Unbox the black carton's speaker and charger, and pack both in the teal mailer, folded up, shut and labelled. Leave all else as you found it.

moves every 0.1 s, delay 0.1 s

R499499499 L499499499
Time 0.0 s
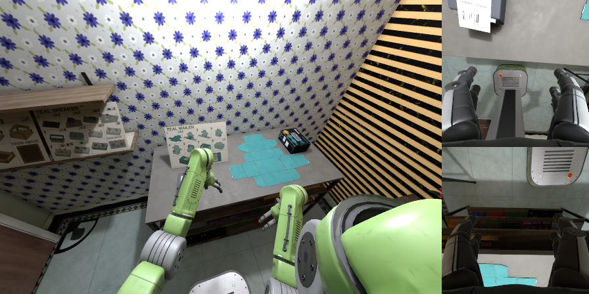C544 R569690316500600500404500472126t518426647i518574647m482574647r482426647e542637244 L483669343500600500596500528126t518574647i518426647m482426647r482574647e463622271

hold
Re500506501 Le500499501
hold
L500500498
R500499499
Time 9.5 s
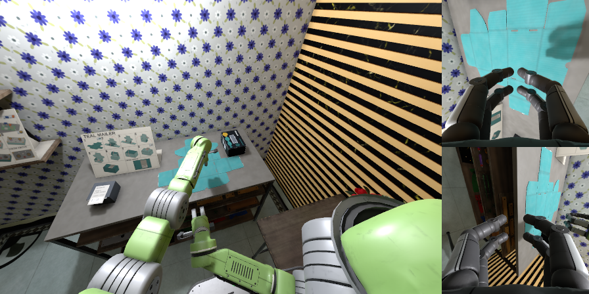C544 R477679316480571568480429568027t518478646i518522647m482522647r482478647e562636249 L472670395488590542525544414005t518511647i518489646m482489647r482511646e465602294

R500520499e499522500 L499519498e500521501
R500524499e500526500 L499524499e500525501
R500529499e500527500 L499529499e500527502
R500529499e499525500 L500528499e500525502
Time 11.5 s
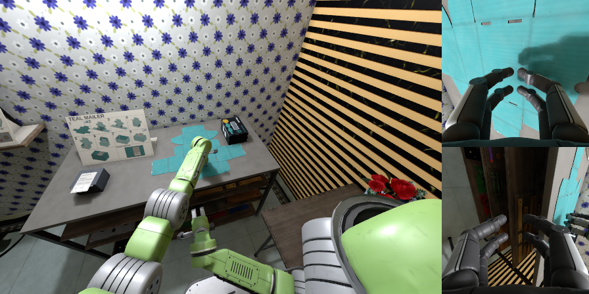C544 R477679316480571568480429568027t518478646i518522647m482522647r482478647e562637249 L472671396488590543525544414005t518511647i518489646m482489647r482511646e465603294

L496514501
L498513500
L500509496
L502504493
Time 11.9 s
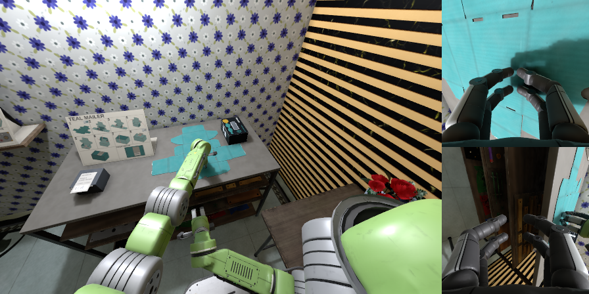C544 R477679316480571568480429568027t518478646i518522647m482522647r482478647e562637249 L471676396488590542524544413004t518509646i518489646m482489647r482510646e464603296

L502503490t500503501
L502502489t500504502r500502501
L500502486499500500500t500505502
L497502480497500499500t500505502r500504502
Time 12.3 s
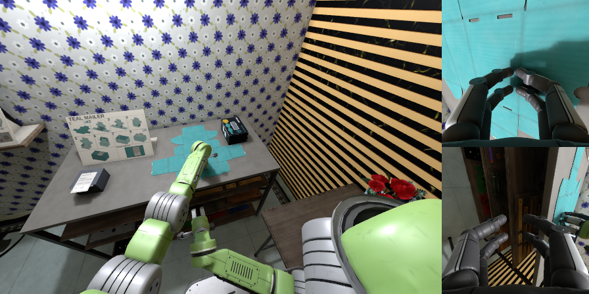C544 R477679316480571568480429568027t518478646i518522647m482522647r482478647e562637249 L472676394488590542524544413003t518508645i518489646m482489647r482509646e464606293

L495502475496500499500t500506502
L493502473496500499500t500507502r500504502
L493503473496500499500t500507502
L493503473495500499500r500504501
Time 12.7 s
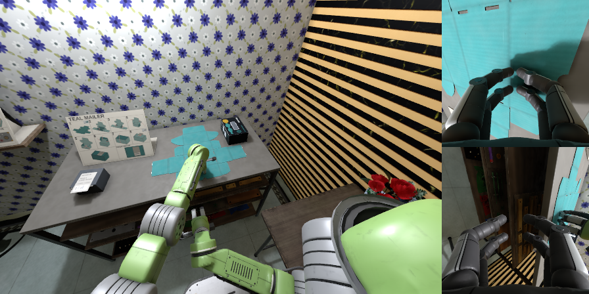C544 R477679316480571568480429568027t518478646i518522647m482522647r482478647e562637249 L470676384490592539525540412004t518509646i518489646m482489647r482510646e462610286

L494503473495500500500t500506503
L494504473495500500500t500506503r500504501
L494504473495500499500r500504501
L494504473495499499500t500507503
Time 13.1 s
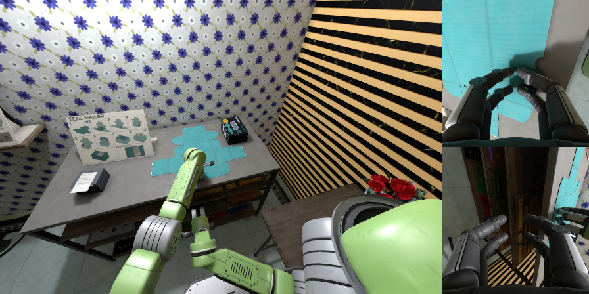C544 R477679317480571568480429568027t518478646i518522647m482522647r482478647e562638249 L468676374491594533525535410004t519509646i518489646m482489647r482511646e460613278

L493504473495500499500t500508503
L493504473495500499500r500504502
L493504473495500499500
L494502474496500500500t500505501r500501500
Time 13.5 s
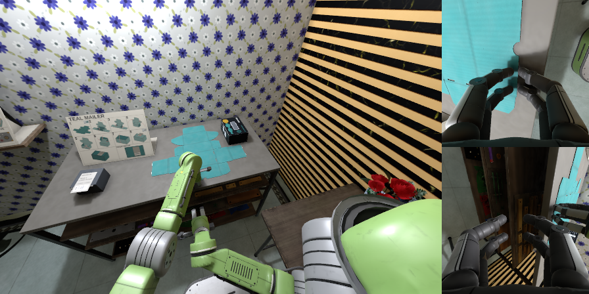C544 R477679317480571568480429568027t518478646i518522647m482522647r482478647e562637250 L466676364493596528526529408007t519512647i518489646m482489647r482513647e458614271

L495503479496500500500r500499500
hold
Lt499504502
L500502498t499504502
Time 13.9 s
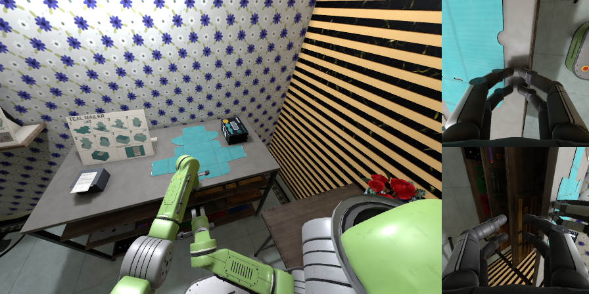C544 R477679317480571568480429568027t518478646i518522647m482522647r482478647e562638250 L464676358493597525527526407007t519512646i518489646m482489647r482512647e457615266

Lt499503502
hold
Lt500503502r500499500
L500494501501500501500
L500480506503500501500
L503477517504500501500t500501500
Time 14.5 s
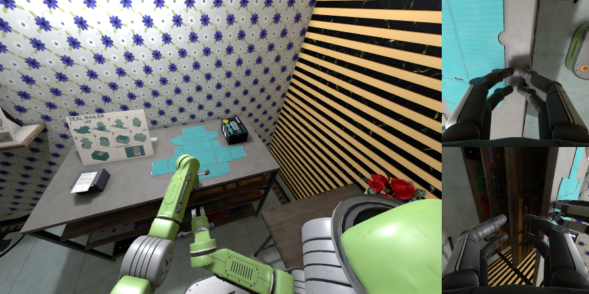C544 R477679317480571568480429568027t518478646i518522647m482522647r482478647e562638250 L464675358493596525526526407009t518514648i518489646m482489647r482511647e457615266

L507486527504501502500t500497498
L509497533504501502500
L510500536504500501500
L509500536504500501500
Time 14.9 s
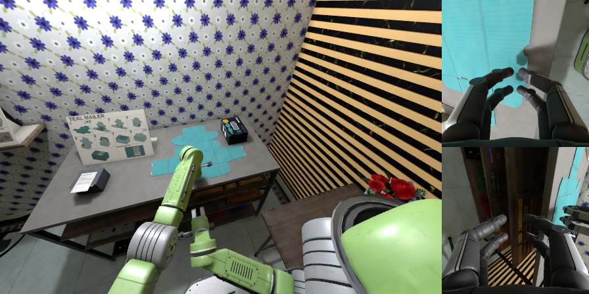C544 R477679317480571568480429568027t518478646i518522647m482522647r482478647e562638250 L467670370491595531525532409007t518512647i518489646m482489647r482511647e459612274

L509499536505501501500
L509501535505501501500
L509502534505500501500
L506506530505500501500
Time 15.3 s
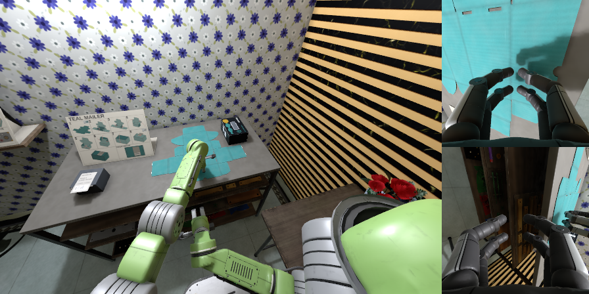C544 R477679316480571568480429568027t518478646i518522647m482522647r482478647e562637249 L470671384490593535524536410006t518511647i518489646m482489647r482511647e462606286

L502513523504501500500
L499516513503501500500
L499515504
L500510498
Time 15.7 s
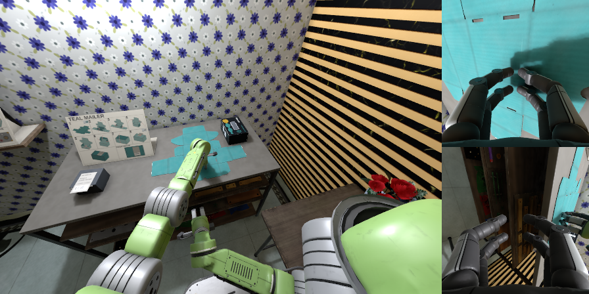C544 R477679316480571568481429568027t518478646i518522647m482522647r482478647e562637249 L472675394489591539523541412006t518511647i518489646m482489647r482511647e464603295

L500508493
L500507492r500504501
L501506491t501506503
L501505490t501508504r500507502
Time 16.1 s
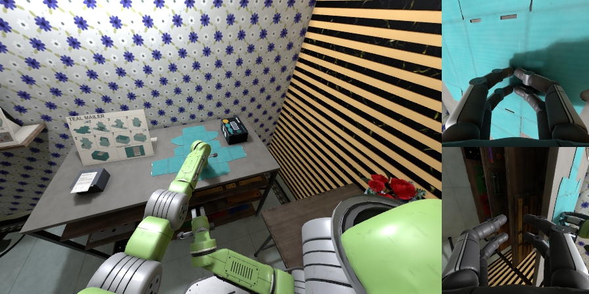C544 R477679317480571568480429568027t518478646i518522647m482522647r482478647e562638250 L472677394489591541523542412001t518506644i518489646m482489647r482506645e464604294

L501505489t501509504r500509502
L503505486498500500500t500510504r500509503
L505506480496500499500t500511504r500509503
L506506475495500499500t500512504r500509503
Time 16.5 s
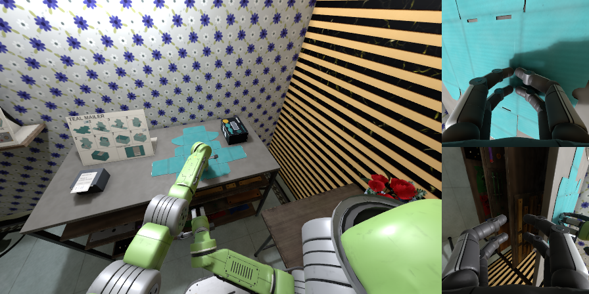C544 R477679316480571568480429568027t518478646i518522647m482522647r482478647e562638250 L473676390489591540524541412002t519507645i518489646m482489647r482508645e464607291

L506506473495499499500r500510503
L506506472495499499500t500513505r500510504
L506507472495500499500t500513505
L506507473495500499500t500513505r500509504
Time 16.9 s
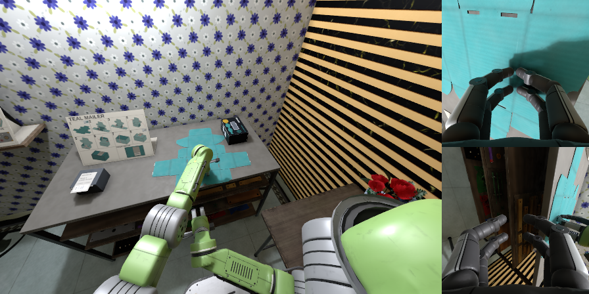C544 R477679317480571568480429568027t518478646i518522647m482522647r482478647e562638250 L476676381491593536525537410003t519508646i518489646m482489647r482510646e464609285

L506508473494500499500t499513504
L506509473494500500500
L506509473494500500500t500513504
L506509472494500499500
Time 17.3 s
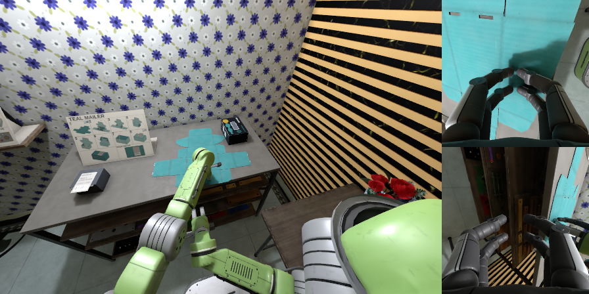C544 R477679317480571568480429568027t518478646i518522647m482522647r482478647e562638250 L479676372492595531526532409004t518509646i518489646m482489647r482510646e464611279

L506509472494499499500t500514504
L504509478
L502509487497500500500
Lt500514504r500509503
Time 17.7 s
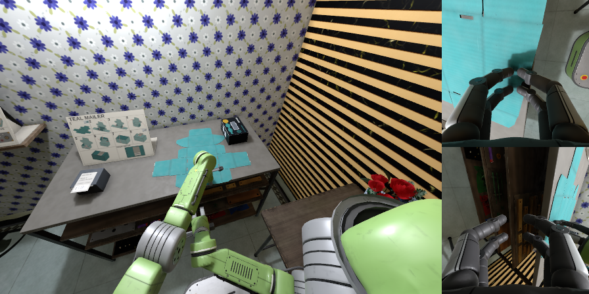C544 R477679317480571568480429568027t518478646i518522647m482522647r482478647e562638250 L481676364493596527527528408005t518510646i518489646m482489647r482510646e464612274

Lt500514505
Lr500510504
Lt500514505
L499509494
L498503495
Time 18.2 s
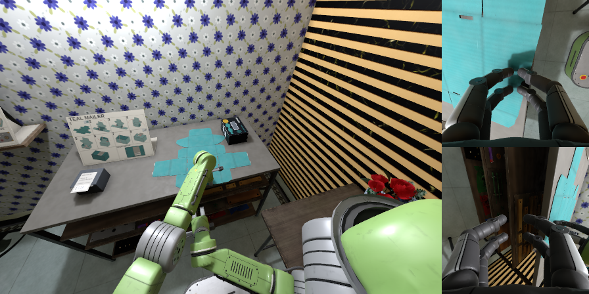C544 R477679317480571568480429568027t518478646i518522647m482522647r482478647e562638250 L481676364493596526527527408006t518511646i518489646m482489647r482511647e464611274

Ri500499500m500499500r500501500 L497493497
R510493507t500506500i500494500m500494500r500506500 L491483504500498499500t501511503r500508502e497496504
R526483519t500511500i500489500m500489500r500511500 L483474512502494497500t501505501r500499499e493494507
R537476527t500509497i500487496m500487496r500513496 L475476517504488495500t500492497r500493497
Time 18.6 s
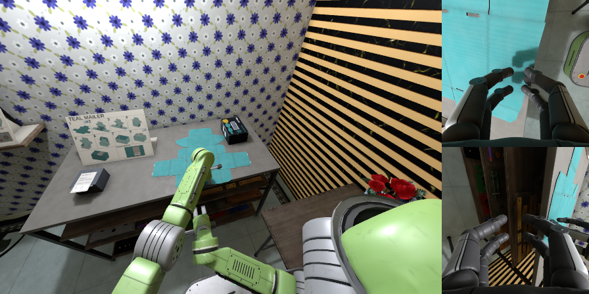C544 R479677319480571568480429568022t518481647i518519647m482519647r482481647e563637249 L479671365494596526529526408018t519523650i518489646m482489647r482519650e464610274

R540473530t500501500i500498500m500498500r500502500 L472485518506484493500t500489496r500492497
R539475533499505503500t500502500i500498500m500498500r500502500 L470493518508482492500t499490497
R535477537497512508500t500510497i500486495m500486495r500514495 L469496519508481492500t500494498
R530481542495517512500t500500501i500499501m500499501r500501501 L468497519508480492500
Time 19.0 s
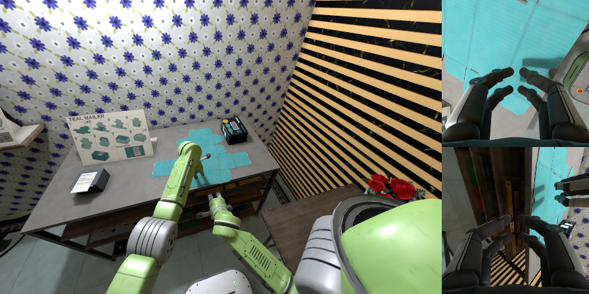C544 R496667333480571567486430570009t518487646i518512646m482512646r482488646e564634239 L467665373497594533552530420008t518513647i518489646m482489647r482512647e458609276

R525484547494519514500t500503499i500495498m500495498r500505498 L468496519508481492500t500499500
R523487549494520515500t500503499i500496498m500495498r500505498 L469496518509481492500
R523488550494520515500t500499501i500504501m500503501r500497501 L470496518509481492500
R523489550494520515500r500496502 L470497517508481492500
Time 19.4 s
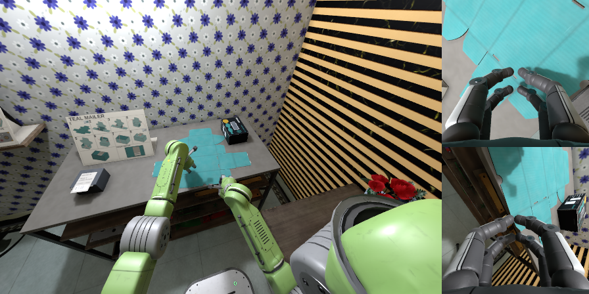C544 R507661352483574565520438575000t518492645i518505644m482506644r482493644e553635243 L454664382497590543576530442006t518511647i518489646m482489647r482511647e454610278

R523489550494521515500i500505503 L469495517508481492500
R521492550493521515500 L469496517508481491500
R520494552493520515500 L469496517508481491500
R517497553494520515500 L469497517508481492500
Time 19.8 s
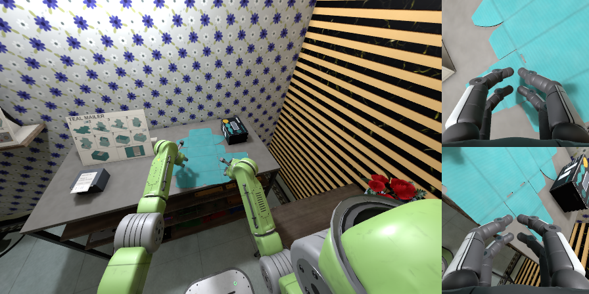C544 R516658374485577562555454570006t518489646i518511647m482510646r482489646e544634261 L441663390495586551592524469006t518511647i518489646m482489647r482511647e449610280

R515501553494520515500 L469497516508481492500
R514503553494520515500 L470496516509481492500
R514504553494520515500 L470497516509481492500
R514505553494520515500 L471501516508481492500
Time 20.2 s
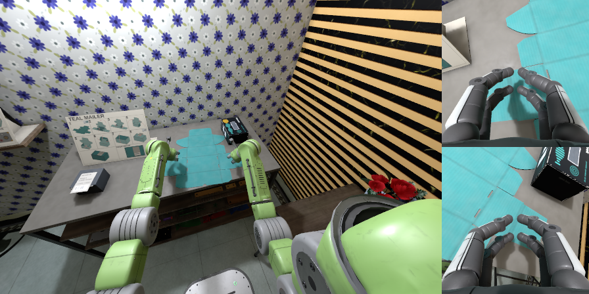C544 R523658397485580559581475554006t518489646i518511647m482510646r482489646e542628283 L427662397490580559599514498006t518511647i518489646m482489647r482511647e444609283

R513506553493520515500 L472506517508481492500
R509513551494518513500 L473513519507483493500
R503523548497513509500 L474521522505488495500
R498528535499507505500 L480521518503493498500
